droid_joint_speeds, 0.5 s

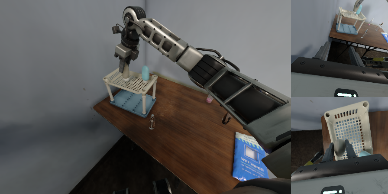R joints 83 8 -57 65 -110 93 -3, 579 4 279, 23 30 -93, 80 -61 0, 32. L joints 44 120 -75 103 7 60 68, 324 447 262, 62 -69 -38, -74 -67 0, 60. Torso joints 378. Base. Head -11 43. Camera 121 -16 505, 71 -14 -69, -19 -98 0

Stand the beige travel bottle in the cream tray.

[-0.06, 0.02, -0.01, 0.04, -0.01, -0.05, 0.01, 0.72, 0.00, 0.00, 0.00, 0.00, 0.00, 0.00, 0.00, 0.46, 0.000, 0.000, 0.000, 0.000, 0.00, 0.00]
